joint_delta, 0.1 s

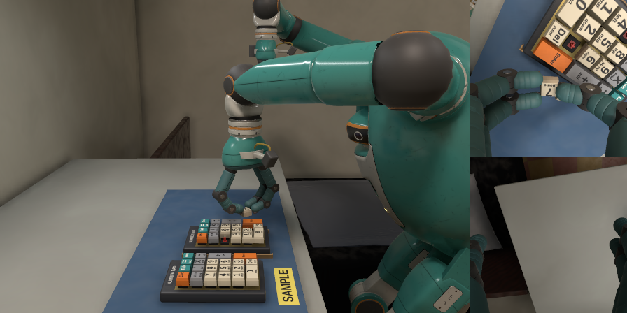R joints 125 69 -67 119 116 -98 -8, 392 -133 221, 0 0 -100, 0 100 0, 126, tips 0 -75 146, 12 74 147, -12 74 147. L joints 74 96 -50 124 -85 84 87, 405 334 52, -1 1 -100, 79 61 0, 11, tips 0 15 130, 12 -13 131, -12 -13 131. Torso joints 403. Camera 337 1071 349, 11 -96 -25, -99 -12 -1

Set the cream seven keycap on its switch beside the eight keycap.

L502532513459533509618489t500497499i500502499m500502499
